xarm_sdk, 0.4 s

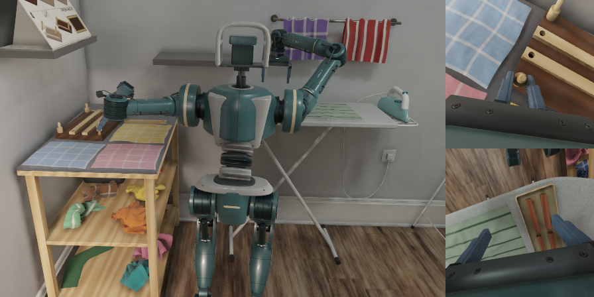R 389 -150 251, 0 0 -100, 0 100 0, 110. L 90 632 65, -19 57 -80, 95 32 0, 22. Base. Camera -1487 -74 660, 92 8 -39, 10 -99 3
right.set_servo_cartesian([388.6, -150.5, 251.1, 179.9, 0.0, -180.0])
right.set_gripper_position(850)
left.set_servo_cartesian([89.6, 632.2, 64.8, -179.8, -36.9, 108.4])
left.set_gripper_position(173)
base.move(0.0, 0.0, 0.0)

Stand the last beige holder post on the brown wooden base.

right.set_servo_cartesian([388.6, -149.7, 251.2, 180.0, 0.0, -180.0])
left.set_servo_cartesian([88.6, 632.5, 53.6, -179.4, -36.4, 108.2])
left.set_gripper_position(87)
base.move(0.0, 0.1, 0.0)
